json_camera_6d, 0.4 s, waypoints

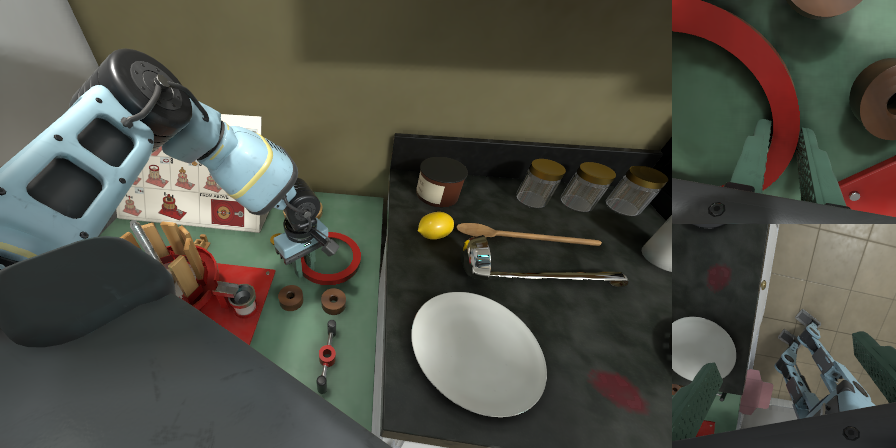R 392 102 116, 0 73 69, 29 66 -69, 110. L -75 106 764, -1 73 69, -80 41 -44, 23. Base. Head 33 43. Camera 1415, 0 -73 -68
{"right": {"position": [0.392, 0.102, 0.116], "rotation": [0.957, -0.199, 0.212, 0.291, 0.658, -0.695], "gripper": 0.110}, "left": {"position": [-0.075, 0.106, 0.764], "rotation": [0.595, 0.555, -0.581, -0.804, 0.406, -0.435], "gripper": 0.023}, "base": [0.000, 0.000, 0.000], "head": [0.575, 0.752]}

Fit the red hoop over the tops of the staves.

{"right": {"position": [0.393, 0.102, 0.116], "rotation": [0.957, -0.199, 0.212, 0.291, 0.658, -0.695], "gripper": 0.110}, "left": {"position": [-0.075, 0.102, 0.760], "rotation": [0.595, 0.554, -0.582, -0.804, 0.404, -0.436], "gripper": 0.000}, "base": [0.000, 0.000, 0.000], "head": [0.574, 0.752]}
